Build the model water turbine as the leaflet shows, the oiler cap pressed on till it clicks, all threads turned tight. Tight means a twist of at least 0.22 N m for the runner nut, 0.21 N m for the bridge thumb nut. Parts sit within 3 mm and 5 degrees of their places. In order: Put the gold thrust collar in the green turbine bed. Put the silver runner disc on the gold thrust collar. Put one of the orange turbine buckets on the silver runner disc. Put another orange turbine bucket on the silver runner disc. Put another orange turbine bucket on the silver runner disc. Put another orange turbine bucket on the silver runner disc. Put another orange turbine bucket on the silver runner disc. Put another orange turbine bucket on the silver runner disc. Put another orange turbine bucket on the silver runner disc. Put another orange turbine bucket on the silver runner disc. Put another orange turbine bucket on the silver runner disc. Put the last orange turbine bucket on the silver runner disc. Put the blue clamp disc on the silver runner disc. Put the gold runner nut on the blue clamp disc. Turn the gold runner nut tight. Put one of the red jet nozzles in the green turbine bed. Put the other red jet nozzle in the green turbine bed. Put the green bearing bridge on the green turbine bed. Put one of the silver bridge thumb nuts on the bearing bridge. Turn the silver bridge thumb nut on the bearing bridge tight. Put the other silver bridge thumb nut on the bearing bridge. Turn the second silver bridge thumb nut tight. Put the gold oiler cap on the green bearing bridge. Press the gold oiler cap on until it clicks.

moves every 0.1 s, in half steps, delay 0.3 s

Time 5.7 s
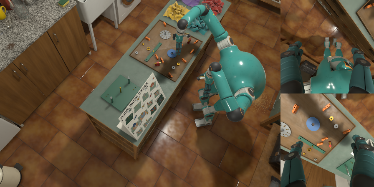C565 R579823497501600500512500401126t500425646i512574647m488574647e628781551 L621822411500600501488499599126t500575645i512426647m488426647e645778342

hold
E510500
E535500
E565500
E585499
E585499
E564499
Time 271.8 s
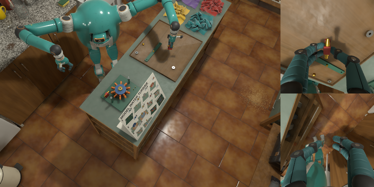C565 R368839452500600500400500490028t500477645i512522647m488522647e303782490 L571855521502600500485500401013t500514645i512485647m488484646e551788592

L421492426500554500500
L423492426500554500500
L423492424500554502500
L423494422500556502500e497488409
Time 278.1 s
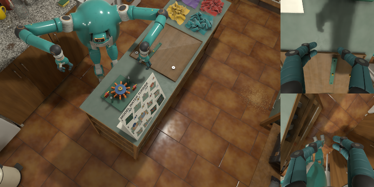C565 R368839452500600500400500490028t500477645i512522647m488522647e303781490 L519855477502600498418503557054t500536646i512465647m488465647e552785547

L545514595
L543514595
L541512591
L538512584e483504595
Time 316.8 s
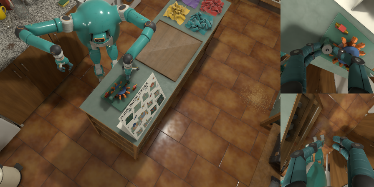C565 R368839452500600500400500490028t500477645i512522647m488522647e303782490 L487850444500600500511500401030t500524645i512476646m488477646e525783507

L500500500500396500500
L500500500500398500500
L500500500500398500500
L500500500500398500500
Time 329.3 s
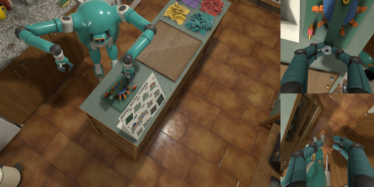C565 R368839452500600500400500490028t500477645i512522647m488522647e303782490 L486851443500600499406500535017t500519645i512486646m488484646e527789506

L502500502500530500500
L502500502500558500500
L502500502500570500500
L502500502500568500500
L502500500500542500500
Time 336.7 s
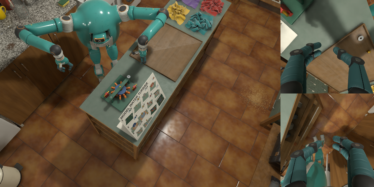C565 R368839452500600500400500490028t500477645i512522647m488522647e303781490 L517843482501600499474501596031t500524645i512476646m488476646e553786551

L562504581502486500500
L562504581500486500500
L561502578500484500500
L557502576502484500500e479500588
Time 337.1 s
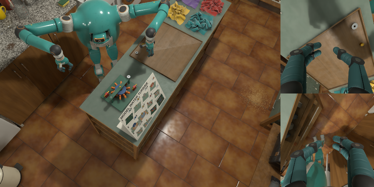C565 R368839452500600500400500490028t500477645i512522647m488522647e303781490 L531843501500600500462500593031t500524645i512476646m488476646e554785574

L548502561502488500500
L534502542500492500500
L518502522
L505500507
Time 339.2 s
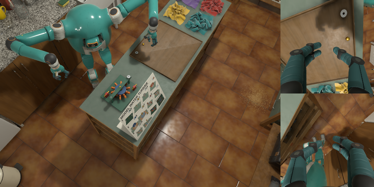C565 R362839431500600500402500478028t500477645i512522647m488522647e292782458 L531844523500600500439500579031t500524645i512476646m488476646e521784597

B512463527
B512465526
B512466525
B511467524
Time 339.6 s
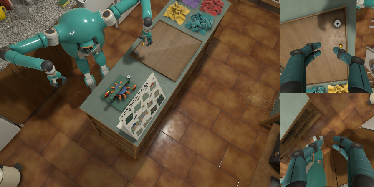C565 R359839417500600500405500470028t500477645i512522647m488522647e287782438 L519844523500600500433500574031t500524645i512476646m488476646e504784596

B510470522
B509473520
B507476518
B506479515
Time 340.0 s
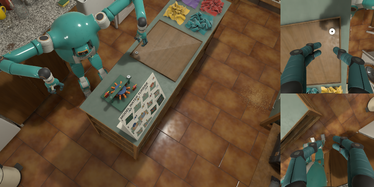C565 R357839403500600500408500462028t500477645i512522647m488522647e285782420 L509844521500600500427500568031t500524645i512476646m488476646e489784594

B505483512
B504487510
B503491507
hold
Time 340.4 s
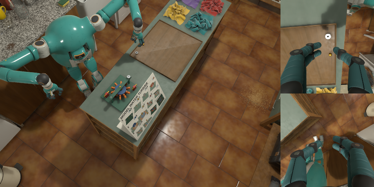C565 R357839396500600500409500458028t500477645i512522647m488522647e284782409 L503844520500600500424500565031t500524645i512476646m488476646e479784592

hold
hold
hold
hold
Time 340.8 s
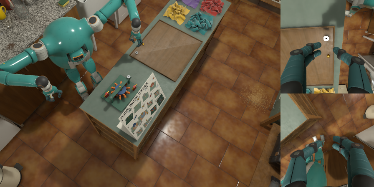C565 R357839393500600500410500456028t500477645i512522647m488522647e284782406 L501844520500600500423500564031t500524645i512476646m488476646e477784591

L498500499500498500500t500501500i500499500m500499500
L500504500500484500500t500509500i500492500m500492500
L502510501500468500500
L502518501500450500500t500506500
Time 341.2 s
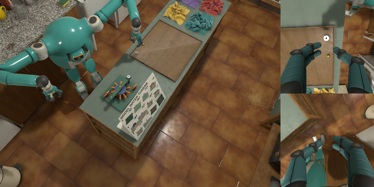C565 R357839393500600500410500457028t500477645i512522647m488522647e284782406 L501844520500600500423500564031t500524645i512476646m488476646e477784591

L501524503500434500500t500502500
L502524501500426500500
L502524501500422500500
L502526501500422500500
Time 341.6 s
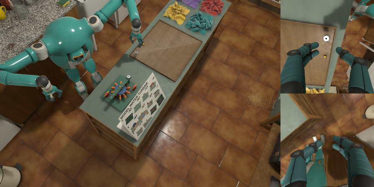C565 R357839393500600500410500457028t500477645i512522647m488522647e284782406 L501847520500600500408500538046t500532645i512469647m488469647e477784591

L501526503500422500500e502504501
L501526503500422500500
L502526501499422497500
L501528503501424498500
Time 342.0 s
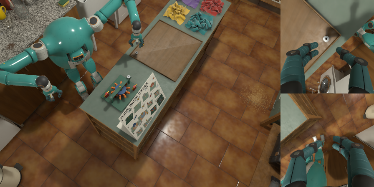C565 R357839393500600500410500457028t500477645i512522647m488522647e283782406 L502853521500600500402500480047t500533645i512469647m488468647e477784590

L502526501500430500500
L502524501500440500500
L502522501500452500500
L500520500498468499500
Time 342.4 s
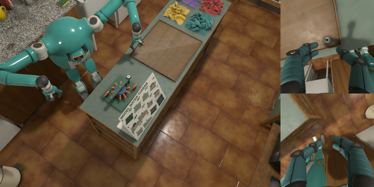C565 R357839393500600500410500457028t500477645i512522647m488522647e284782406 L502859521501600500429501430047t500533645i512469647m488468647e478783590

L500518500500482500500
L499510502500492500500
hold
L500500500
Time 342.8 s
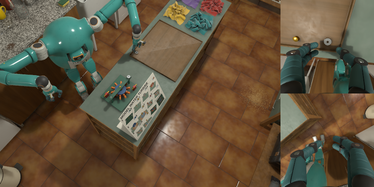C565 R357839393500600500410500457028t500477645i512522647m488522647e284782406 L502863521501600500454500411047t500533645i512469647m488468647e479783589

L500500500500500500500
hold
hold
L502518496t500495500i500505500m500505500
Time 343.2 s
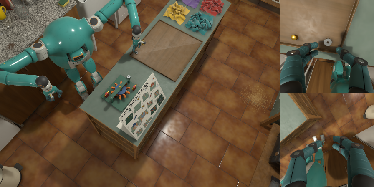C565 R357839393500600500410500457028t500477645i512522647m488522647e284782406 L502864521500600500457500410047t500533645i512469647m488468647e479783589

L503536495
L503544495t500495500i500505500m500505500
L504542497t500495500i500505500m500505500
L503534499t500495500i500505500m500505500
L500522500t500495500i500505500m500505500
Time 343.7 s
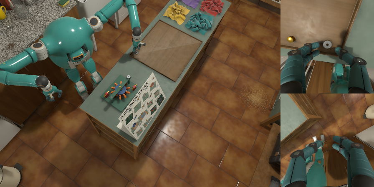C565 R357839393500600500410500457028t500477645i512522647m488522647e284782406 L503871521500600500456500410038t500528645i512473647m488473647e481784586

L500512500t500495500i500505500m500505500
L500506500t500495500i500505500m500505500
Lt500495500i500505500m500505500
Lt500495500i500505500m500505500
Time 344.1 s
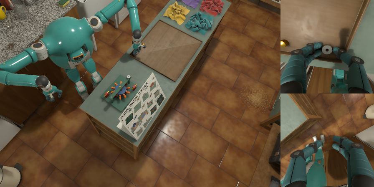C565 R357839393500600500410500457028t500477645i512522647m488522647e284782406 L503876521500600500456500410026t500522645i512479647m488478647e483785585

Lt500500499i500505500m500501500
Li500505500
Lt500495498i500502499m500504499
Lt500489497i500504498m500506498
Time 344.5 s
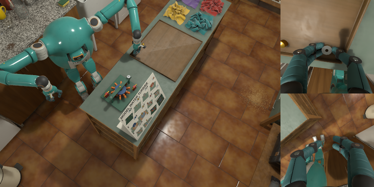C565 R357839393500600500410500457028t500477645i512522647m488522647e284782406 L503876520500600500456500410020t500520646i512483647m488481647e483785585

Lt500486496i500506497m500509497
Lt500488496i500507497
L498498499t500490497i500508497
L497480496500498500500
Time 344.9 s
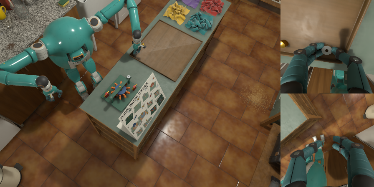C565 R357839393500600500410500457028t500477645i512522647m488522647e284782406 L503876521501600500456500410018t500518645i512484646m488482647e483785585

L495458491501492498500
L487446467501476498500
L475444441500458500500
L467452422500446500500
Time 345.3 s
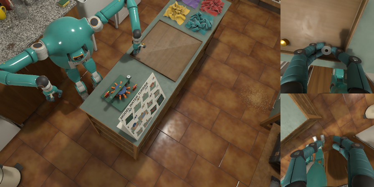C565 R357839393500600500410500457028t500477645i512522647m488522647e284782406 L502872520501600500459501409017t500518645i512484646m488482647e482784585

L464460409500438500500
L463466406502434501500
L463468406502432501500e541510411
L462468408500434500500
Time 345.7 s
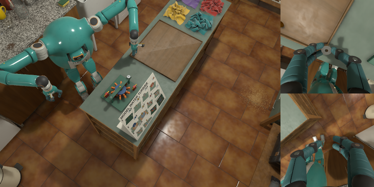C565 R357839393500600500410500457028t500477645i512522647m488522647e284782406 L496861503501600500496500400017t500518645i512484646m488482647e489787576

L461466407500434500500
L461468407500432500500
L462468406500432500500
L463468406500434500500
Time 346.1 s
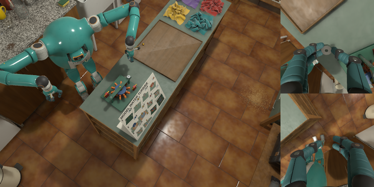C565 R357839393500600500410500457028t500477645i512522647m488522647e284782406 L487854483500600501545501411017t500518645i512484646m488482647e497788556

L462468408500434500500
L462472406500432500500e488486401
L462478406500432500500e481486402
L460484405498432499500e474488403
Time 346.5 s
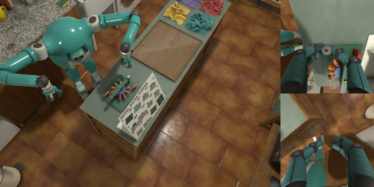C565 R357839393500600500410500457028t500477645i512522647m488522647e284782406 L479847462499600502583502444017t500518645i512484646m488482647e498788534

L461490403498430499500
L461492401498430499500
L460498405500432500500
L459496402498430499500
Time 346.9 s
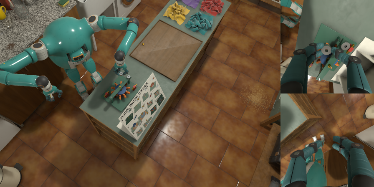C565 R357838393500600500410500457028t500477645i512522647m488522647e284781406 L471843441498600501600502493017t500518645i512484646m488482647e493785512

L459496402498430499500
L461498407497434501500
L463500411497438501500
L470506425498446499500
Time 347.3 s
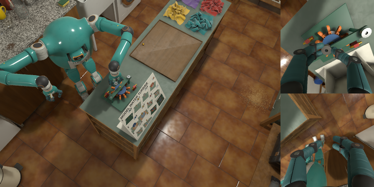C565 R357839393500600500410500457028t500477645i512522647m488522647e284781406 L462842419498600500590502544017t500518645i512484646m488482647e481785491

L477514442498458499500
L488520465498474499500
L495522487498490499500
L499514497
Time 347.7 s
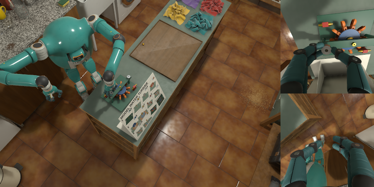C565 R357839393500600500410500457028t500477645i512522647m488522647e284781406 L455844402498600499565502576017t500518645i512484646m488482647e468787477

hold
L500500500
hold
hold
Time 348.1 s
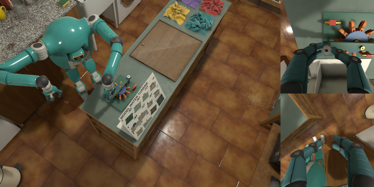C565 R357839393500600500410500456028t500477645i512522647m488522647e284781406 L454847401498600498562502579017t500518645i512484646m488482647e466789476

L503506499501500498500
L504512500500498496500
L502516501
L502516501
L500510500
hold
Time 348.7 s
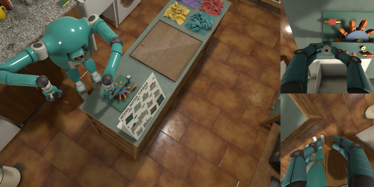C565 R357839393500600500410500457028t500477645i512522647m488522647e284781406 L455848401500600498561501579017t500518645i512484646m488482647e467790475

hold
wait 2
L501502498500522500500t500488495i500509497m500509497
L501502498500548500500m500510497
L501502498500574500500
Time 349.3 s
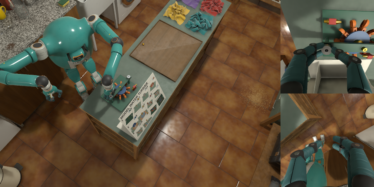C565 R357839393500600500410500457028t500477645i512522647m488522647e284781406 L455850401500600498561501579017t500518645i512484646m488483646e467790475

L501502498500594500500
L501502498500604500500
L501502498500606500500
L502502496500606500500
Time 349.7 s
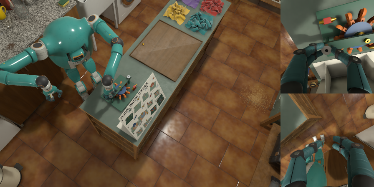C565 R357839393500600500410500457028t500477645i512522647m488522647e284781406 L455850401500600498588501547017t500518645i512484646m488483646e467792475

L500502496500606500500
L499502497500604500500
L499502497500604500500
L499502497500604500500
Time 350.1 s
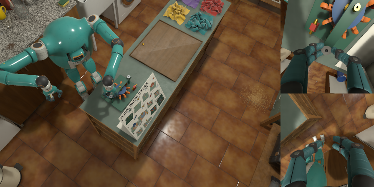C565 R357839393500600500410500457028t500477645i512522647m488522647e284781406 L455850400498600499595501470017t500517645i512484646m488483646e467793475

L499502497500606500500
L499502497500606500500
L499502497498604499500
L498502499498606499500
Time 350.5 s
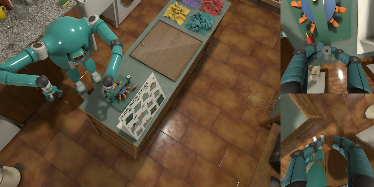C565 R357839393500600500410500457028t500477645i512522647m488522647e284781406 L455850400498600500546501411017t500517645i512484646m488483646e466795474

L498502499500604500500
L498502499500604500500
L498502499500606500500
L500502500500606500500
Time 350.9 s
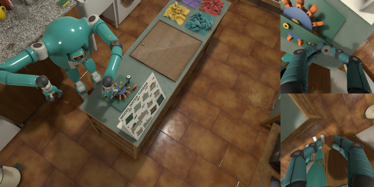C565 R357839393500600500410500457028t500477645i512522647m488522647e284781406 L455850400499600501468501405017t500517645i512484646m488483646e465796473

L500502500500604500500
L500502500500604500500
L500502500499604502500
L500502500499604502500
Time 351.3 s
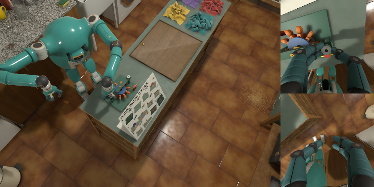C565 R357839393500600500410500457028t500477645i512522647m488522647e284781406 L454850400501600501410501457017t500517645i512484646m488483646e465796473

L502502501500604500500
L502502501500604500500
L502502501500604500500
L502502501500606500500
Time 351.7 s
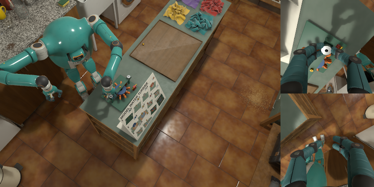C565 R357839393500600500410500457028t500477645i512522647m488522647e284781406 L454850400501600500406501533017t500518645i512484646m488483646e466797473

L502502501500602500500
L503502499500582500500
L501502498500558500500
L501502498500532500500
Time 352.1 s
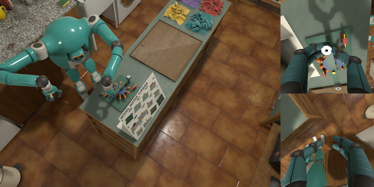C565 R357839393500600500410500457028t500477645i512522647m488522647e284781406 L454850401502600499458501591017t500518645i512484646m488483646e467798474

hold
hold
L501502498502496501500t500491497i500507498m500507498
L501500498502494501500t500497499i500502499m500502499
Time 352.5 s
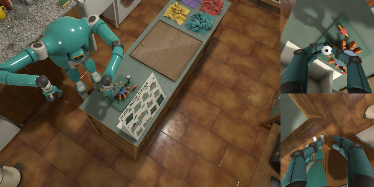C565 R357839393500600500410500457028t500477645i512522647m488522647e284781406 L454850401501600499494501600017t500518645i512484646m488483646e468798474

L501500498502490501500t500501500i500499500m500499500
L501500498501484503500t500502500i500498500m500498500
L501498498499470502500t500503500i500496500m500497500
L501498498500452500500t500503500i500495500m500495500
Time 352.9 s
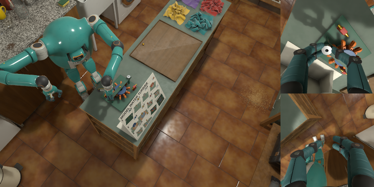C565 R357839393500600500410500457028t500477645i512522647m488522647e284781406 L454850401501600500491501600018t500519645i512484646m488483646e467798474

L501498498500428500500t500504500i500494500
L498500499500406500500
L500500500500398500500m500498500
L500500500500396500500t500500499
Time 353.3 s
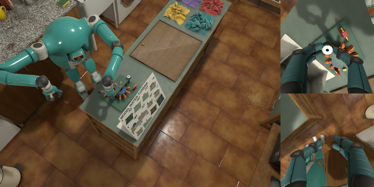C565 R357839393500600500410500457028t500477645i512522647m488522647e284781406 L455850400500600500462500593026t500523646i512480646m488479646e467798474

L500500500500396500500t500499500
L500500500500396500500
L500500500500398500500e500490500
L500500500500396500500
